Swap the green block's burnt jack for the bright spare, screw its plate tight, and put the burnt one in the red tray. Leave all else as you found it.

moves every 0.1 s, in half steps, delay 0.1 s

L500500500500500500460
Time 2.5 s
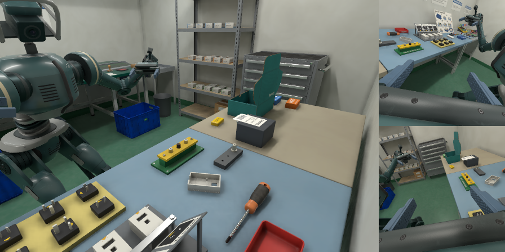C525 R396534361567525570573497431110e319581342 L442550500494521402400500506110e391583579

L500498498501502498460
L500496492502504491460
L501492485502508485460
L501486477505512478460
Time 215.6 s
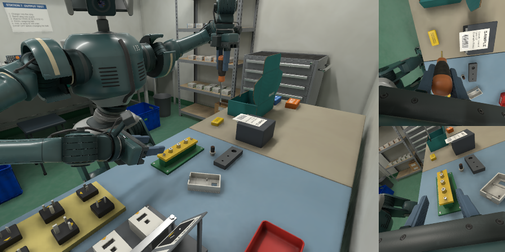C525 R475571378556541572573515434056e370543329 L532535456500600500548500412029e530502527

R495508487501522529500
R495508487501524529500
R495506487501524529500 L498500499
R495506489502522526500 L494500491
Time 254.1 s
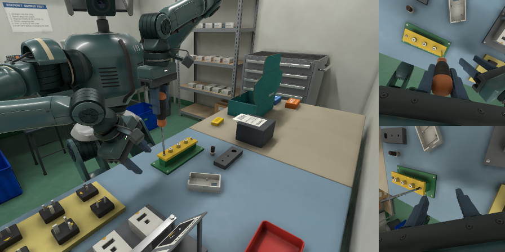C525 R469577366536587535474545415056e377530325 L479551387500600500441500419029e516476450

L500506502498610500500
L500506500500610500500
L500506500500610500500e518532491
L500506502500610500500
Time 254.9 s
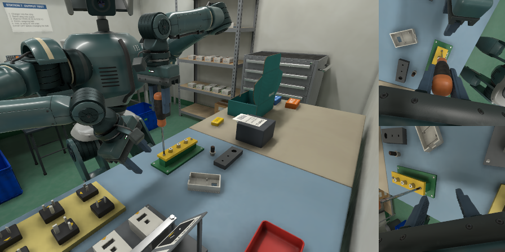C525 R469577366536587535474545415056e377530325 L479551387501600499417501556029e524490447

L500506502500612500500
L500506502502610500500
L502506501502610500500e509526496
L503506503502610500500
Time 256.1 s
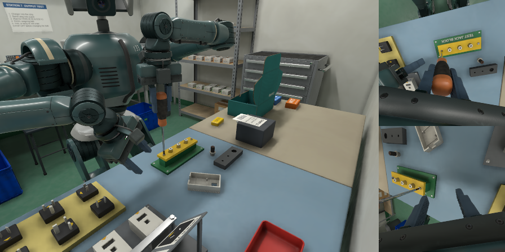C525 R469577366536587535474545415056e377530325 L480550387500600499590501544029e528502445

L498498499500400500500
L500498500500398500500
L500498500500398500500e494472508
L498500499500398500500
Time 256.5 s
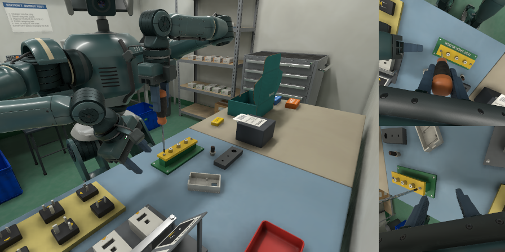C525 R469577366536587535474545415056e377530325 L479549387500600500549500587029e527498446

L498500499500396500500
L500500498500398502500
L500498500500396502500
L500498500500396500500e487470507
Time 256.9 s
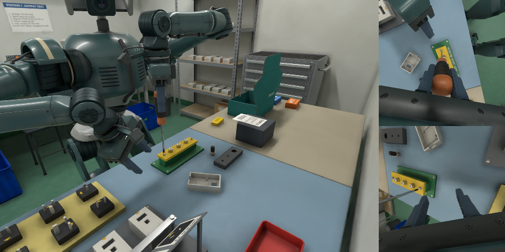C525 R469577366536587535474545415056e377530325 L479549387500600500465500594029e525493447

L500500498500398500500
L500500498502398500500
L502500500502398500500
L500498500500398500500e483468506
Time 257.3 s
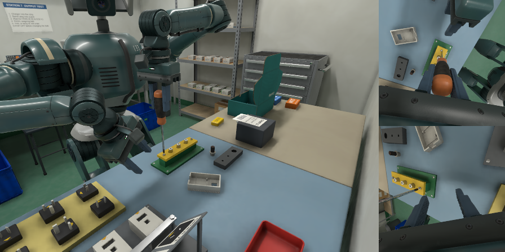C525 R469577366536587535474545415056e377530325 L479549387500600500410500543029e523487448

L500498500500398500500
L500500500500396500500
L501500498500398500500
L500500498500398500500e475468506
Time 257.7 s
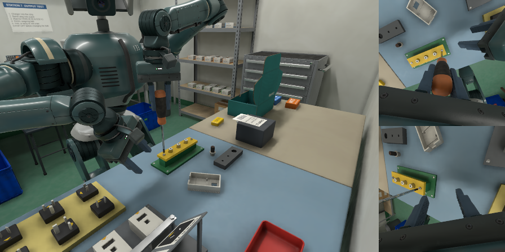C525 R469577366536587535474545415056e377530325 L479549387500600500405500468029e519480450

L500500500500398500500
L500500502502398501500
L500500500502398501500
L500500500500396500500
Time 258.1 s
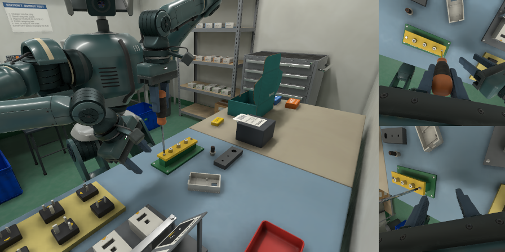C525 R469577366536587535474545415056e377530325 L480549387500600500454500411029e514474451

L500500500500396500500e463464507
L500500500500402500500
L500500500500428500500
L500504500500456500500
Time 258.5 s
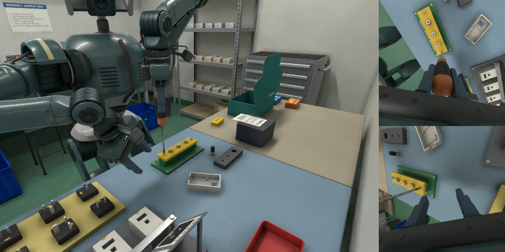C525 R469577366536587535474545415056e377530325 L480550387500600500520500402029e506467452

L500510500500478500500
L500512500
L500508500
L500506500
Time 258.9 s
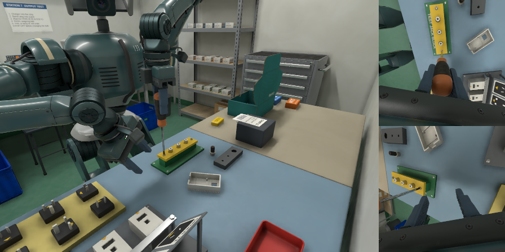C525 R469577366536587535474545415056e377530325 L480551387500600500548500412029e504466452

hold
hold
L500506500500546500500
L500506500500592500500
L502506500500610500500
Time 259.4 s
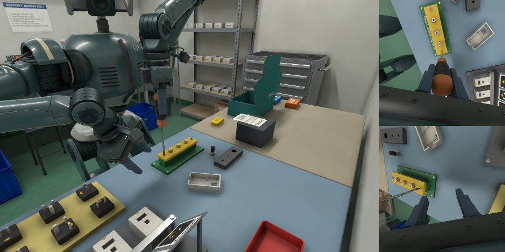C525 R469577366536587535474545415056e377530325 L480551387501600500528500404029e505467452

L502506500500612500500
L502506500500610500500
L502506500500610500500
L500506500500612500500e530534495
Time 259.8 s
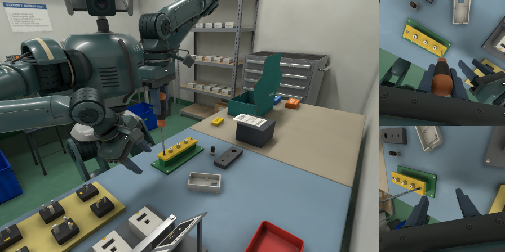C525 R469577366536587535474545415056e377530325 L479551387500600500450500414029e514474450

L500506502498612500500
L500506502498610500500
L500506500500610500500
L500506500500612500500e519532493
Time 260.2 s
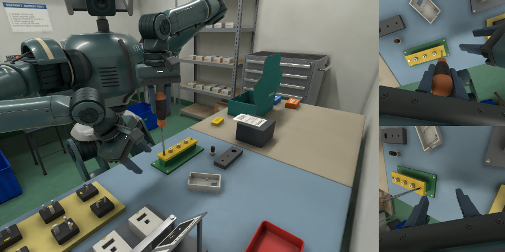C525 R469577366536587535474545415056e377530325 L479551387501600500403500477029e519481449

L500506502500612500500
L500506502500610502500
L502506501500610502500
L500506502500612502500e515532494
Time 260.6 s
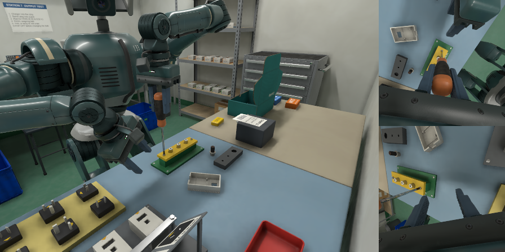C525 R469577366536587535474545415056e377530325 L479551387501600500417501555029e523488448

L500506502500612500500
L500506502500612500500
L500506502500612500500
L501506504500610500500e509526496
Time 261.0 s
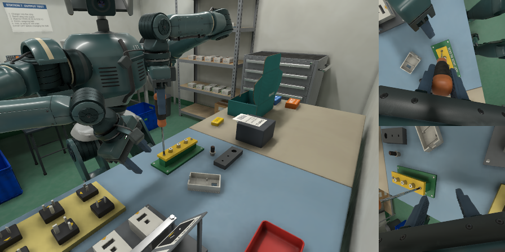C525 R469577366536587535474545415056e377530325 L479551387501600499474501596029e526494447

L503506503502612500500
L502506501502612500500
L502506501502610500500
L502506501502610500500e505522495
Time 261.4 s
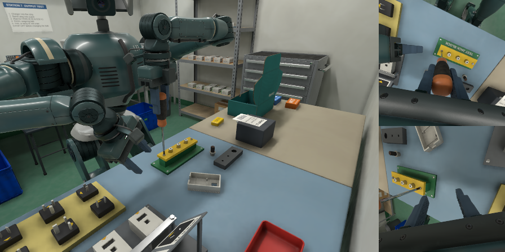C525 R469577366536587535474545415056e377530325 L479551387500600499561501580029e527499446

L503506503502602500500
L503496503502552500500
L501488504502492500500
L500488502504442499500
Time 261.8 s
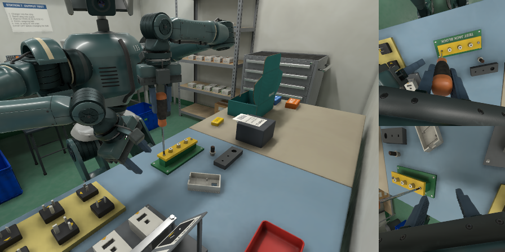C525 R469577366536587535474545415056e377530325 L480550387500600499592501540029e528502445

L498494500502412500500
L500498498500400500500e494472508
L500498500500396500500
L500500498500396500500
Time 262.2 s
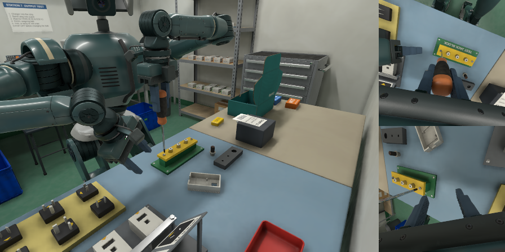C525 R469577366536587535474545415056e377530325 L479549388500600500557500582029e527498446

L500500498500398500500
L498500499500398502500
L498500500500398502500
L500498500500396500500e489470507
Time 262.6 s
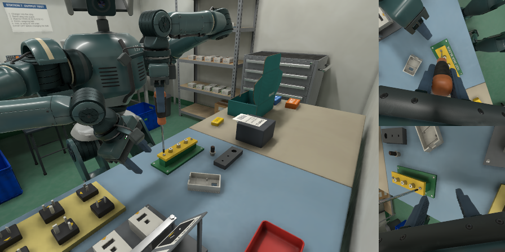C525 R469577366536587535474545415056e377530325 L479549387500600500474500597029e526493447

L500498498500398500500
L500498498500398500500
L500500500502398500500
L500500500502398500500
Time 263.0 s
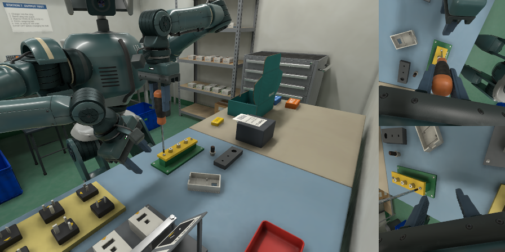C525 R469577366536587535474545415056e377530325 L479549387500600500414500551029e523488448

L500500498500396500500e479466507
L500500498500396500500
L502498500500398500500
L502498500500398500500
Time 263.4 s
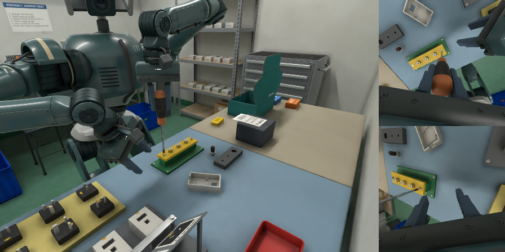C525 R469577366536587535474545415056e377530325 L479549387500600500403500477029e519481449

L500500500500396500500
L500500500502398500500
L500500500502398501500
L500500500500398502500e467466506
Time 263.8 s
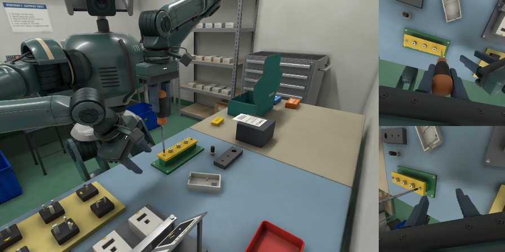C525 R469577366536587535474545415056e377530325 L480549387500600500446500416029e515475451

L500500500500398500500
L500500500500396500500
L500500500500402500500
L500502500502428500500
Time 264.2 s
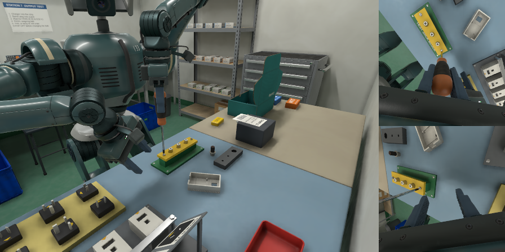C525 R469577366536587535474545415056e377530325 L480550387500600500520500402029e508468452

L500504500502456500500
L500510500500478500500
L500512500
L500508502
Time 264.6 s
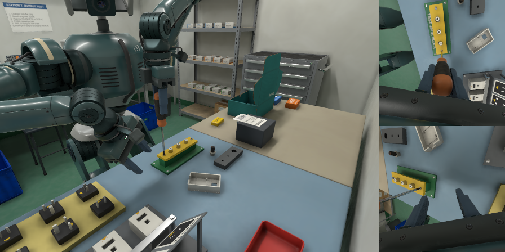C525 R469577366536587535474545415056e377530325 L480551387500600500548500412029e503465452

hold
hold
hold
L500506500500546500500
L500506500500592500500
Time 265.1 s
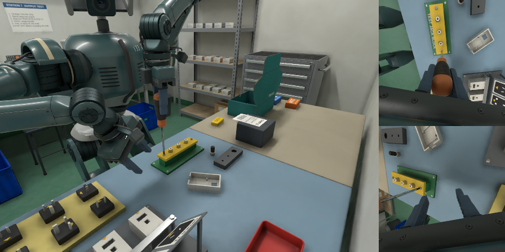C525 R469577366536587535474545415056e377530325 L480551387500600500548500412029e503465452

L502506500500610500500
L502506500500610500500
L500506500500610500500
L500506500500610500500
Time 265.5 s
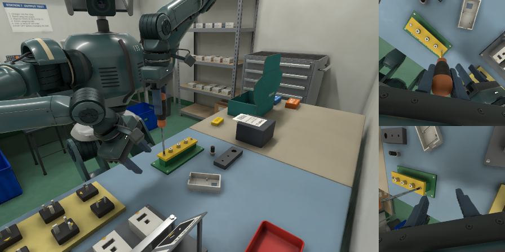C525 R469577366536587535474545415056e377530325 L479551387500600500468500405029e511472451

L502506500500612500500e530534495
L502506501500612500500
L500506502500612500500
L500506502500612500500
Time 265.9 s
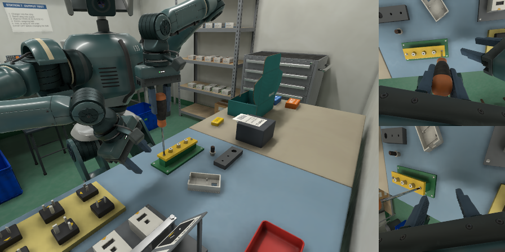C525 R469577366536587535474545415056e377530325 L479551387501600500409500459029e517479449

L500506502500610500500e521532495
L500506502500610500500
L500506502500610500500
L502506501500612502500
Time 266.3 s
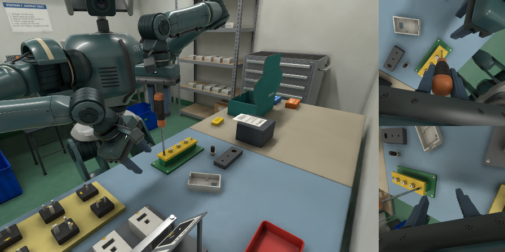C525 R469577366536587535474545415056e377530325 L479551387501600500404501528029e522485448

L502506501500612502500e515530494
L500506502500612500500
L500506502500610500500
L500506502500612500500
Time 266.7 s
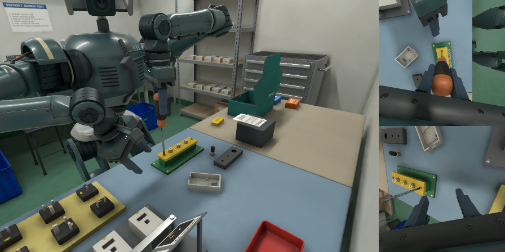C525 R469577366536587535474545415056e377530325 L479551387501600499464501593029e525491447

L500506502502612500500
L500506502502610500500e507524494
L503506503502610501500
L503506503502612501500
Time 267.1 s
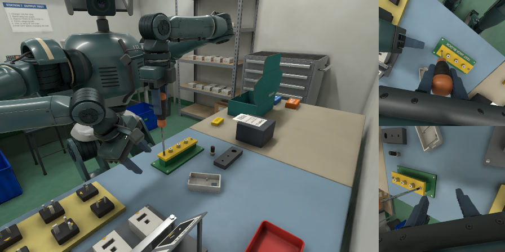C525 R469577366536587535474545415056e377530325 L479551387501600499543501590029e527497446

L503506503502612500500
L503504503502602500500e502520493
L501496504502550500500
L501488504504492499500
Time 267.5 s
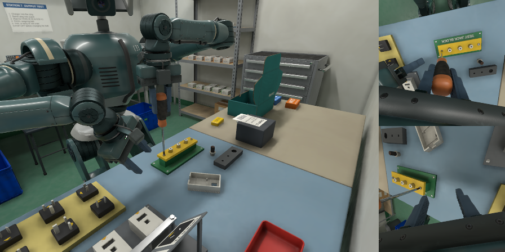C525 R469577366536587535474545415056e377530325 L479551387500600499592501538029e528502445

L500488502504442499500
L500494500502412500500
L500498498500400500500
L500498498500398500500e494474508
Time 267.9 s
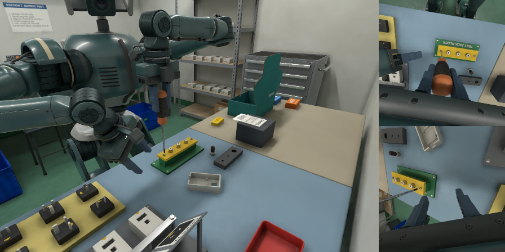C525 R469577366536587535474545415056e377530325 L479549388500600500565499576029e527499445

L498500500500398500500
L498500500500396500500
L500498498500398500500
L500498498500398500500
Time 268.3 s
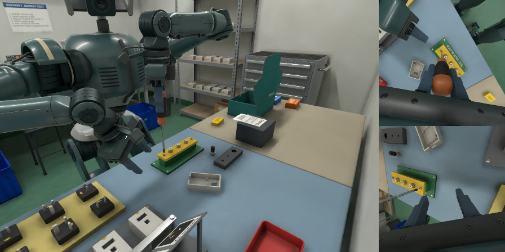C525 R469577366536587535474545415056e377530325 L479550388500600500493500600029e526494447

L500500498500398500500e489470507
L500500498500398500500
L500500500500396500500
L500500500500396500500
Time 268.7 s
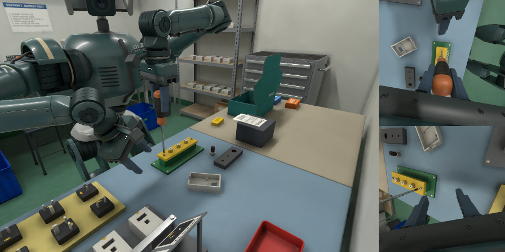C525 R469577366536587535474545415056e377530325 L479549387500600500426500567029e523488448

L500498500500398500500
L500498498500398500500e481468507
L500500498500398500500
L500500500500398500500
